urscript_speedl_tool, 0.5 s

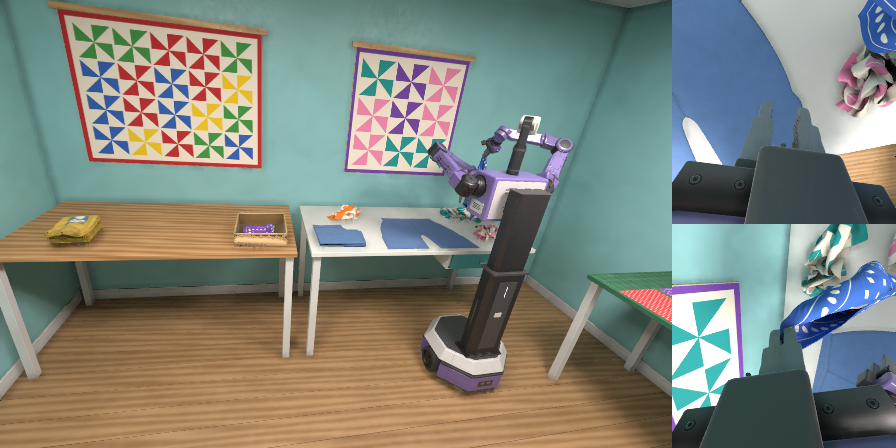R 1037 339 2177, -3 77 64, 40 60 -69, 2. L 918 639 2068, 4 98 17, 98 0 -21, 24. Base. Camera 881, 4 39 92, 100 -9 0

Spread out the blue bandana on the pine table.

speedl(in_tool([-0.002, -0.001, -0.001, 0.00, 0.00, 0.00]), a=5) # right
rq_move(254) # right
speedl(in_tool([0.000, -0.002, -0.001, 0.00, 0.00, 0.00]), a=5) # left
rq_move(189) # left
set_base([-0.061, -0.005, 0.308])
